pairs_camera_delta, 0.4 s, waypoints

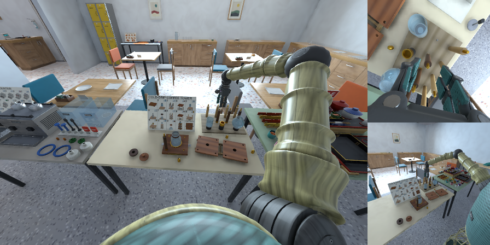R 314 -161 1032, 0 75 66, -17 -65 74, 50. Base. Head -27 41. Camera 773, 0 -76 -66

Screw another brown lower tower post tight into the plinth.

position x=+1 y=+72 z=+58 rotation rx=+0.4 ry=+0.3 rz=-0.3 | base forward=+0 left=+0 turn_left=+0.0
